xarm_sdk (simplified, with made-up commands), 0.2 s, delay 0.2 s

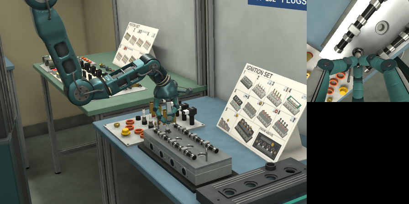R 480 101 116, 0 0 -100, -89 -46 0, 5, tips 0 -9 150, 9 5 151, -11 6 152. Base. Camera 180 -1392 715, 16 93 -33, 98 -18 -6
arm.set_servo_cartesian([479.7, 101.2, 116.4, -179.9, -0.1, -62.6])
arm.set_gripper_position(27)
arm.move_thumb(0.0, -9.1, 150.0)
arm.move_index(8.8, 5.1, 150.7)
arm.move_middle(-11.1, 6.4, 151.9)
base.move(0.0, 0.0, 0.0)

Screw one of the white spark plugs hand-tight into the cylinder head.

arm.set_servo_cartesian([478.7, 104.0, 117.1, -180.3, 0.0, -37.6])
arm.set_gripper_position(47)
arm.move_thumb(0.0, -11.6, 150.2)
arm.move_index(9.8, 5.1, 150.7)
arm.move_middle(-12.6, 7.7, 152.1)
